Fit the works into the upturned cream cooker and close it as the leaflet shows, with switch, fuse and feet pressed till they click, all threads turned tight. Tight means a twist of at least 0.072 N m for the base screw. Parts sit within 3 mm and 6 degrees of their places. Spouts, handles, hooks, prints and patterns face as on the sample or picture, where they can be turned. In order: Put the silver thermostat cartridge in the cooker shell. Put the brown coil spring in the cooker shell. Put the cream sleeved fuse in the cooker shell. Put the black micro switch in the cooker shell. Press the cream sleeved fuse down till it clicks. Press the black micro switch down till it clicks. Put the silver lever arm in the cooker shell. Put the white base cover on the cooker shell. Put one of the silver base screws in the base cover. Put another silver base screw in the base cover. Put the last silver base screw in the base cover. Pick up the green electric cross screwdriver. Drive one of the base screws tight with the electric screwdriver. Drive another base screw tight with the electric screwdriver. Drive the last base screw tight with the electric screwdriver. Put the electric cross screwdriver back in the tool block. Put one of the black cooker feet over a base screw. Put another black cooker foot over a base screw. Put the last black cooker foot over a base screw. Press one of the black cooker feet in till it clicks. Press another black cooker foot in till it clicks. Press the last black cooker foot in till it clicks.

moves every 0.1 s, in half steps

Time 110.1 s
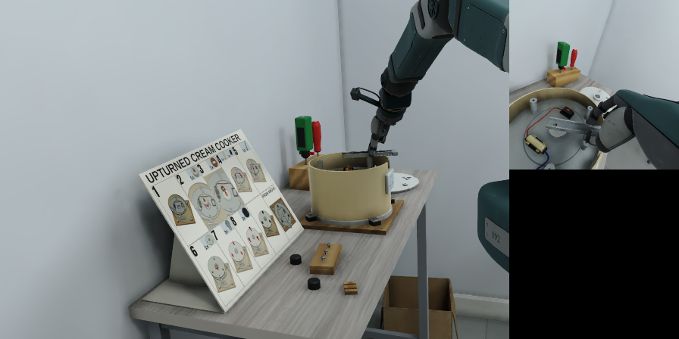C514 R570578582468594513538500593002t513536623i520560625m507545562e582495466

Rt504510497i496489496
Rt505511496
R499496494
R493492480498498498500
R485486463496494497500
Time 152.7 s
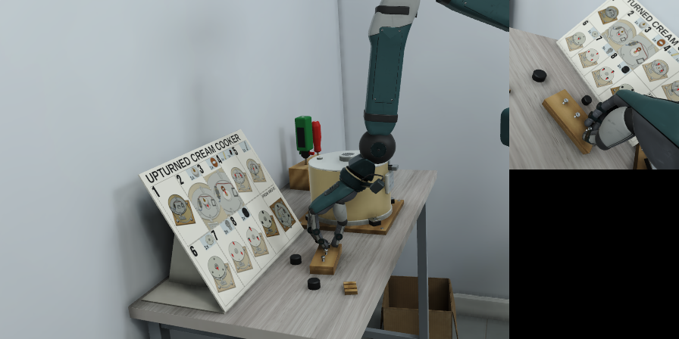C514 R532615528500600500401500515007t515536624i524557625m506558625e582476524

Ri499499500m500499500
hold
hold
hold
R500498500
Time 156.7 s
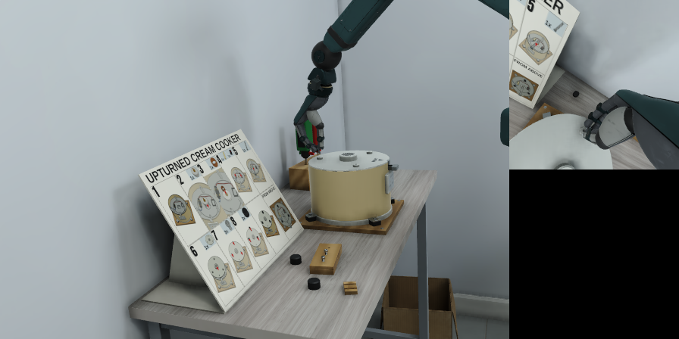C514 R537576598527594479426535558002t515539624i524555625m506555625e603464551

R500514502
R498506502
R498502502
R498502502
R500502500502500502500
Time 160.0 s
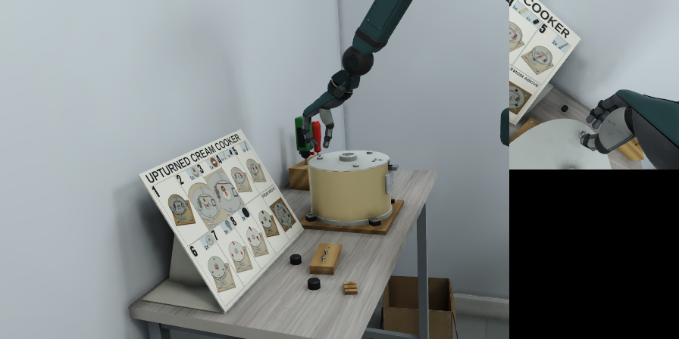C514 R538572594500600500420500560021t515529625i524565625m506565625e611455545

R495504442500490500500
R492512421500486500500
R491516405500482500500
R490520399500480500500
R489524396498480500500
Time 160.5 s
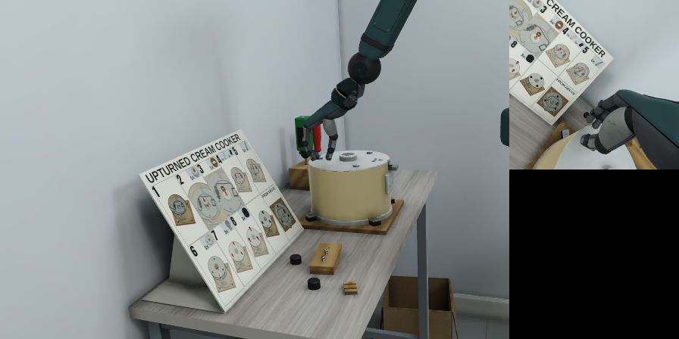C514 R536576571500600501411500546021t515529625i524565625m506565625e610453537

R488532398498480500500
R490538400500480500500
R490546402500480500500
R491554407498480500500
R490560411498480500500
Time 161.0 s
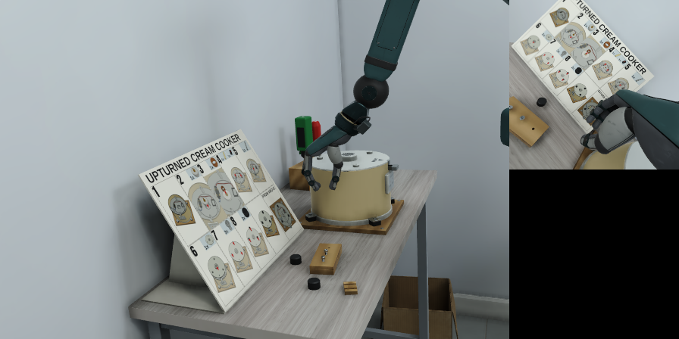C514 R534589546500600500404500529021t515529625i524565625m506565625e601456530

R492564413500482500500
R491564415500482500500
R491564417500482500500
R492556423500484500500
R496548436500486502500
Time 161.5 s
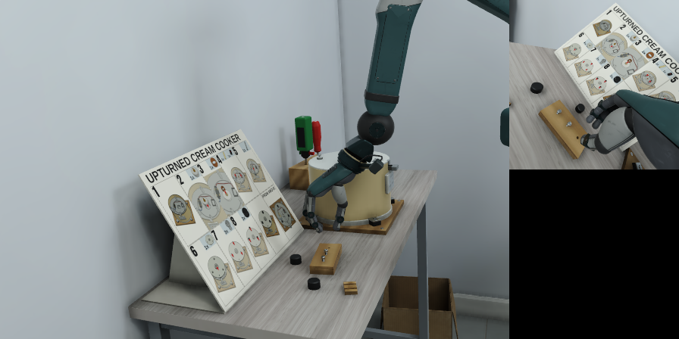C514 R532605525500600500401500512021t515529625i524565625m506565625e588468522

R497534453500490502500
R498522467500494500500
R499510482
hold
R500500498500500500500
hold
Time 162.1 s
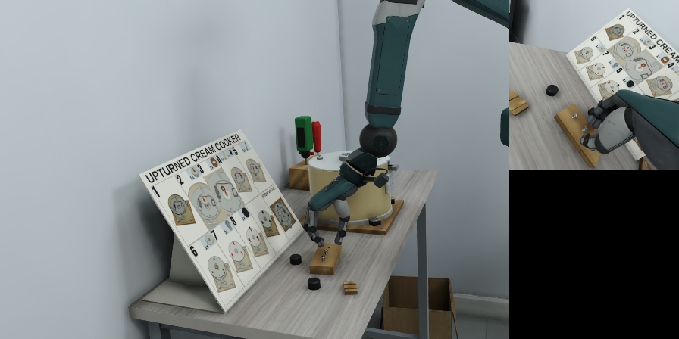C514 R531610519500600500400500508021t515529625i524565625m506565625e584472519

R498502500
R494510501
R489520502
R491524502
R496520501
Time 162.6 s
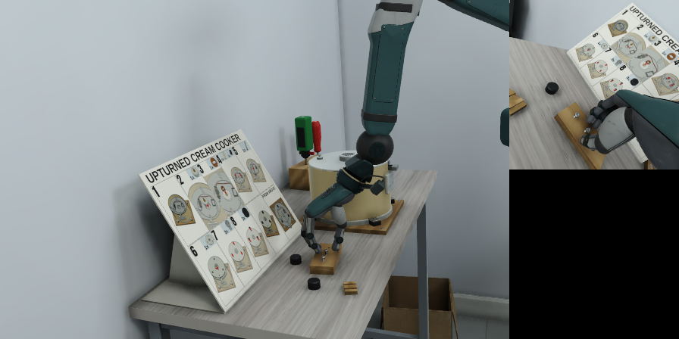C514 R530614520500600500400500508021t515529625i524565625m506565625e582475519

R500512500
hold
hold
Rt500506500i500495500m500495500
hold
Rt500506500i500495500m500495500
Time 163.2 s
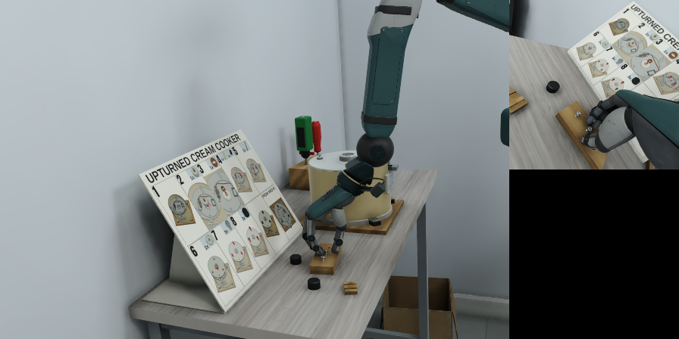C514 R530614519500600500400500508015t515532625i524562625m506561625e581477519

Rt500506500i500495500m500495500
Rt500502499i500499500m500499500
Rt501506498i500498499m500498499
Ri500498499m500498499
hold
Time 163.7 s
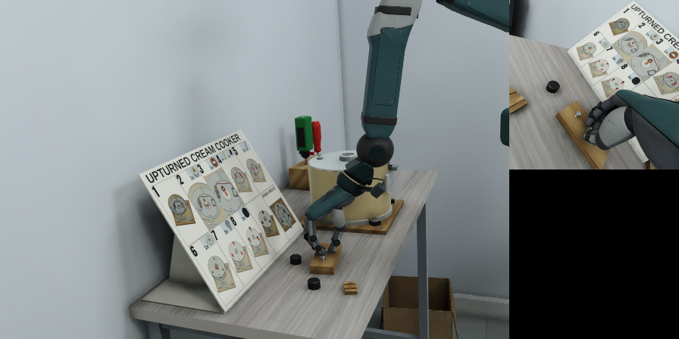C514 R530615519500600500400500508005t515538624i524557625m506557625e581477519

hold
hold
R500496500
R500488500
R500480500
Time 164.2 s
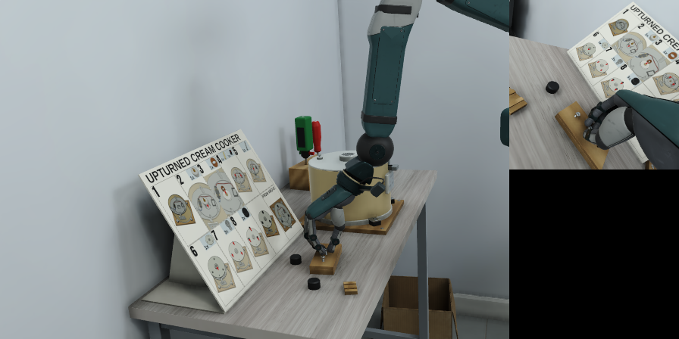C514 R530614519500600500400500508003t516539623i524557625m506556625e581476519

R500474500
R500476500
R500480500
R500486500
R500492500
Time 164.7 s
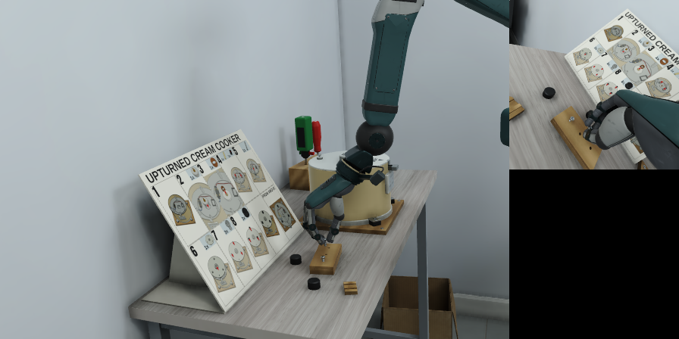C514 R530608519500600500400500508003t516539623i524557625m506556625e584471519

hold
hold
hold
R504490511500502498500
R510478522499506496500
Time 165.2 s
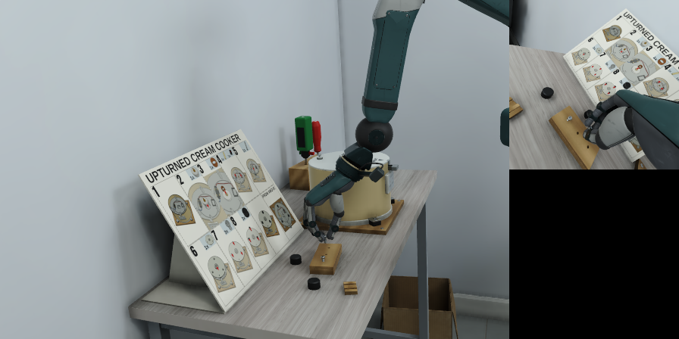C514 R530607520501600500400501509003t516539623i524557625m506556625e585470519

R520464536499510494500
R525452549500512490500
R527440560498514487500
R532432567498518487500
R535428572497518485500
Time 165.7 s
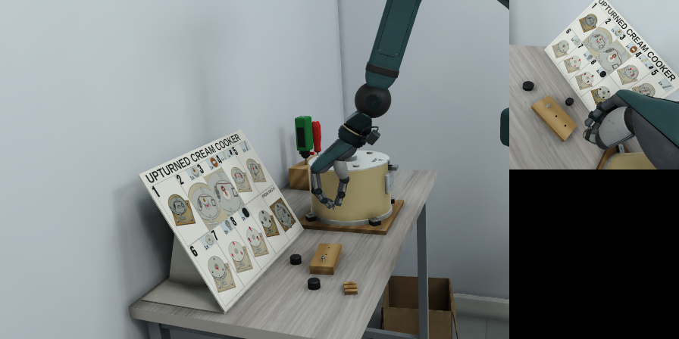C514 R538591535510599497403511523003t516539623i524557625m506556625e598458525

R535428574497518485500
R535430574497520485500
R537434576497520485500
R539444585495522485500
R540460589495524485500
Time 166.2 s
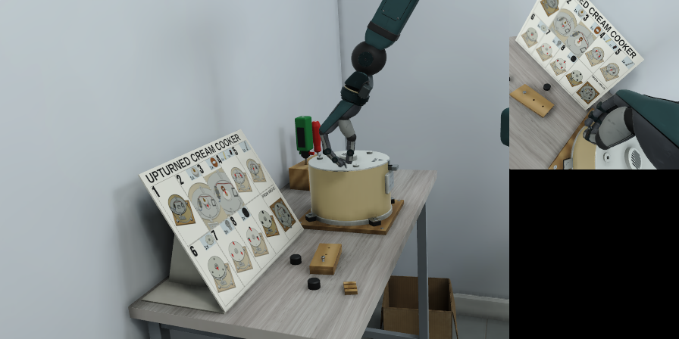C514 R547575553521597491410523538003t516539623i524557625m506556625e614448529

R539484585495522485500
R535504576494518487500
R528512556496514491500
R519510538497510493500
R510506520
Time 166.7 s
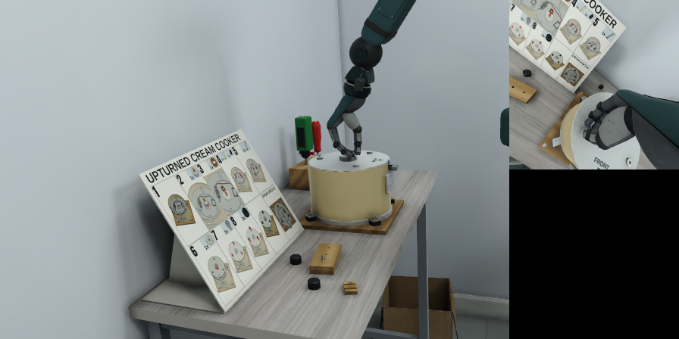C514 R556574569529594481421535550003t516539623i524557625m506556625e615449536

hold
Rt499502500
hold
hold
Rt500501500
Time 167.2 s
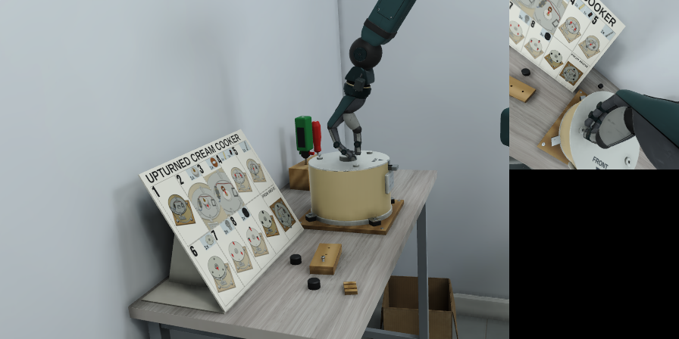C514 R556575570529594482421534550003t515539624i524557625m506556625e615450537

R500504500
R500512502
R500514502
R498510502
R498506500
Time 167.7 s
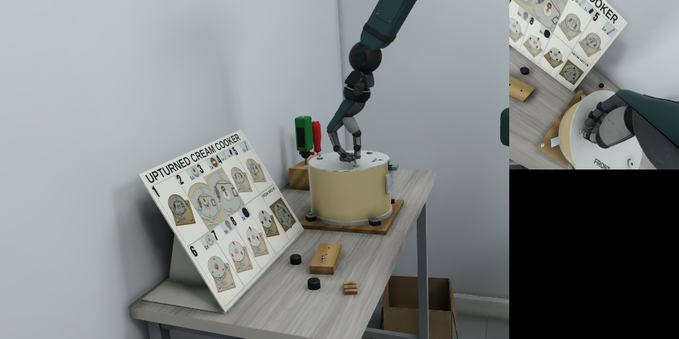C514 R556577570529594482421534550003t515539624i524557625m506556625e614451538

R498504502
R498502502502500502500t501502499
R500502500503500505500
R502500498505500507500
R505500497504500509500t500501500
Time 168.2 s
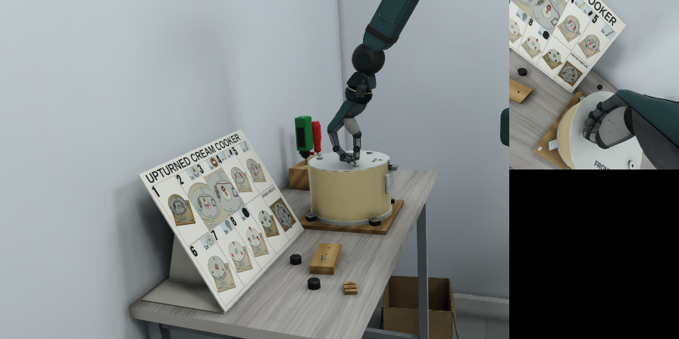C514 R555578570526595484420531551002t516540623i524557625m506556625e614450538

R505502497506500511500
R505502497508500514500
R507502497510500514500
R507502495511500516500
R507502495511500518500
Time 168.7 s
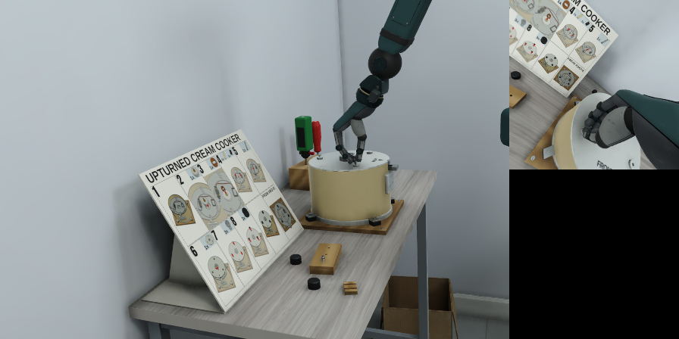C514 R556578570512599492416514553003t516539624i524557625m506556625e617449536

R507502495511500518500
R505504497511500516500
R505504497508500514500
R502502498504500509500t500501500
Rt500499500
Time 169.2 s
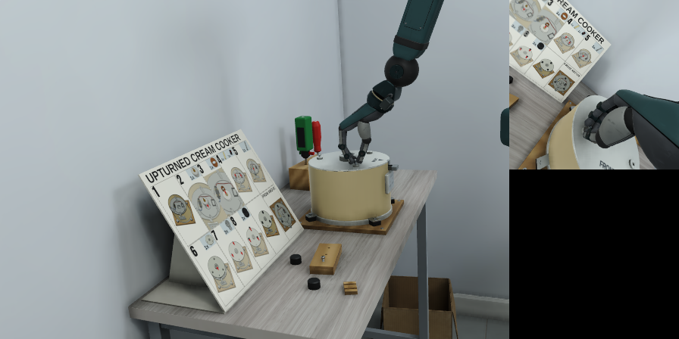C514 R557579569500600500416500554003t516539624i524557625m506556625e617448535

Rt500498500i500502500m500502500
Rt500496500i500505500m500505500
R500500500500500500500t500493500i500506500m500506500
Rt500494500
Ri500502501m500503501
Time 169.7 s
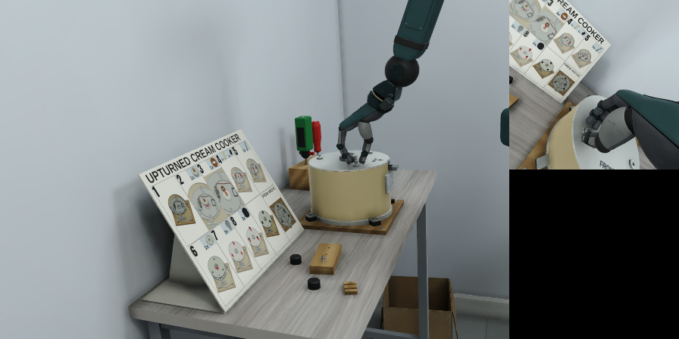C514 R557579569500600500416500554016t515532624i524563625m506562625e617448535

hold
Rt500499500
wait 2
R500486500
R500472498t500498501i500502500m500502500
R498470491500498500500
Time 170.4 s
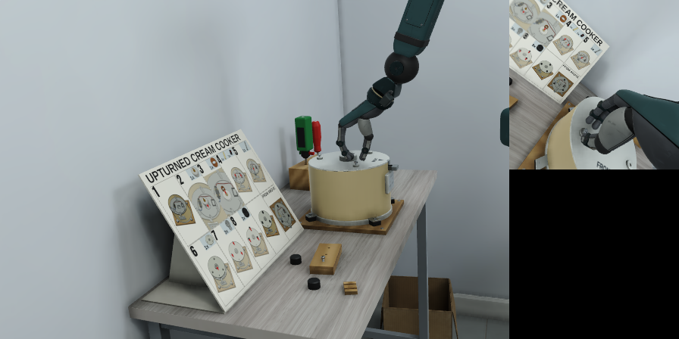C514 R557576569500600500416500554018t515530624i524563626m506564625e620447534

R493476484500494500500t500498500
R483494468500490500500
R476514453500486500500
R469532437500482500500
R463540426500480500500
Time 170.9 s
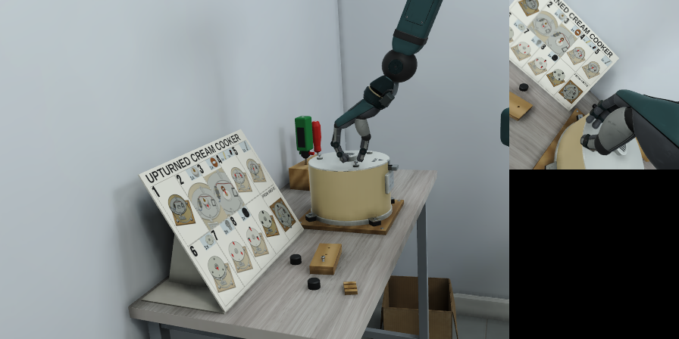C514 R552577559500600500410500544022t515528624i524565626m506565625e617447531

R460546419500478500500
R460552417500478500500
R461556415498478500500
R460556417498478500500
R460554417500478502500
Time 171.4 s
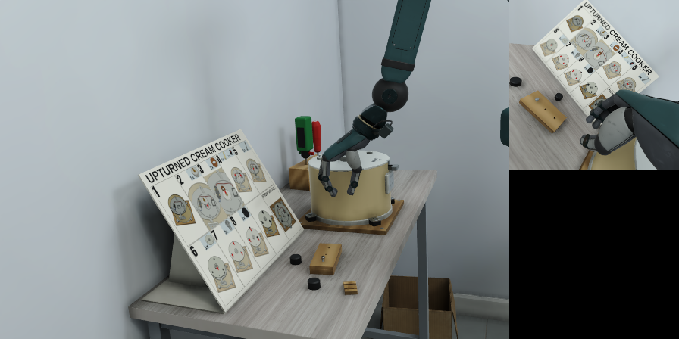C514 R542591538501600500403501525022t515528624i524565626m506565625e601456527

R460554417500480502500
R462556418498480500500
R464554420500480500500
R467548427500484502500
R473540438500486502500
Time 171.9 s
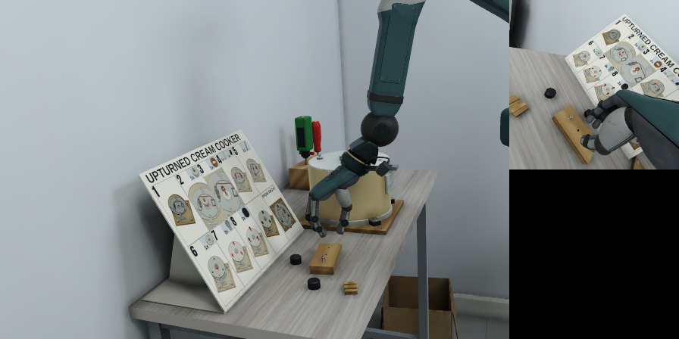C514 R532605518500600500400500507022t515528624i524565626m506565625e587468518

R480528456500490500500
R487518471500494500500
R495508485
R499502492
hold
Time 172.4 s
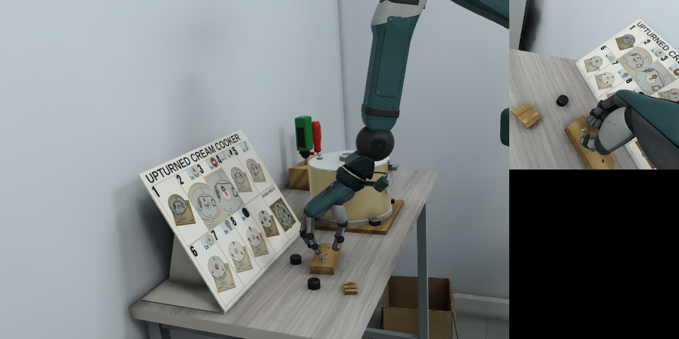C514 R529610511500600500400500501022t515528624i524565626m506565625e583473514

hold
R494510501
R489520502
R492524501
R496522499
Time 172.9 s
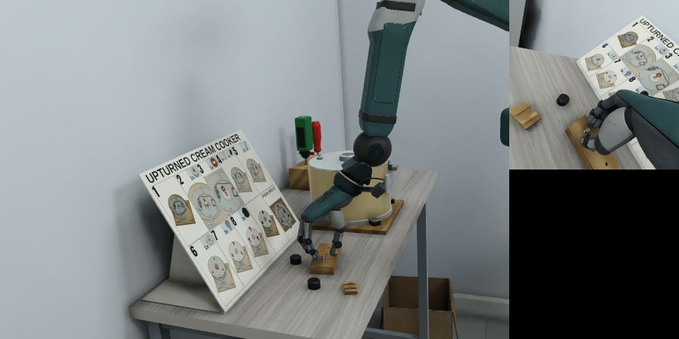C514 R527613511501600500400501501022t515528624i524565626m506565625e581476514

R498512500
hold
hold
R500502500500500500500t500505500i500495500m500495500
hold
Rt500505500i500494500m500495500
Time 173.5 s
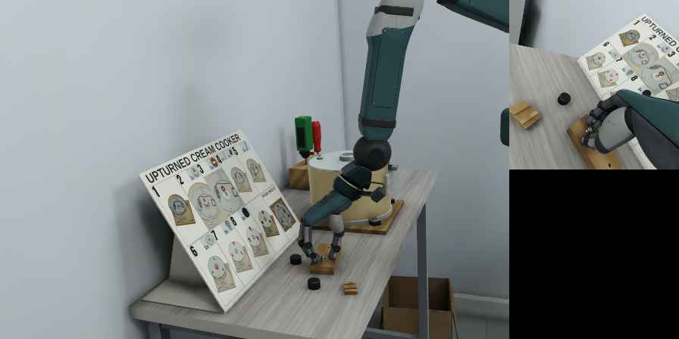C514 R527615511500600500400500501015t515532624i524562626m506562626e580477514

Rt500504500i500494500m500495500
Rt500504500m500495500
R502502500t500504500
Rt500502499i499496499m500498499
Rt500502499m500498499
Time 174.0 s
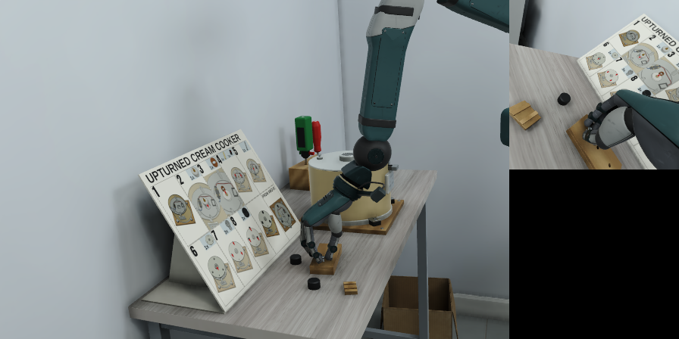C514 R527614511500600500400500501004t515537624i524556626m506556625e580477514

R502498500t500502499
R500488500i500497499
R500480500
R500476500
R500476500
